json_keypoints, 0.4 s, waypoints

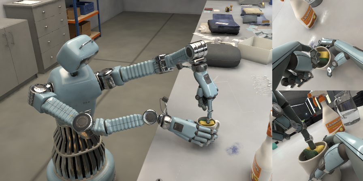R 711 411 58, -16 91 -39, 98 19 5, 83, tips 15 37 127, 24 136 128, 6 136 127, -11 137 123, -28 135 106. L 658 406 143, -48 -12 -87, -84 -22 49, 0, tips 34 -119 86, 32 -167 127, 6 -63 69, -9 -58 63, -21 -57 57. Camera 1383 -275 735, -78 41 -47, 47 88 -2
{"right": {"points": [729.6, 302.2, 104.7, 660.4, 400.9, 54.8, 760.9, 420.9, 60.3], "thumb": [14.7, 37.0, 127.2], "index": [24.5, 135.9, 128.0], "middle": [6.4, 136.3, 127.5], "ring": [-11.3, 136.6, 122.5], "little": [-27.6, 135.1, 105.7]}, "left": {"points": [716.0, 419.7, 247.6, 650.0, 403.4, 148.2, 666.8, 407.8, 138.3], "thumb": [34.4, -119.3, 85.7], "index": [31.9, -166.7, 127.2], "middle": [6.2, -62.9, 69.1], "ring": [-9.1, -58.0, 62.8], "little": [-21.1, -57.2, 56.9]}}

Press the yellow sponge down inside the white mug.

{"right": {"points": [729.9, 302.2, 104.1, 668.0, 402.4, 54.7, 753.8, 419.4, 59.2], "thumb": [14.7, 42.1, 127.9], "index": [24.8, 131.1, 127.8], "middle": [6.4, 134.1, 127.4], "ring": [-11.3, 134.5, 123.0]}, "left": {"points": [712.1, 419.8, 218.8, 645.7, 403.0, 119.8, 662.5, 407.5, 109.8], "thumb": [34.9, -118.7, 85.5], "index": [31.8, -166.9, 127.1], "middle": [6.2, -62.9, 68.9], "ring": [-9.3, -58.1, 62.9], "little": [-20.4, -57.2, 56.7]}}
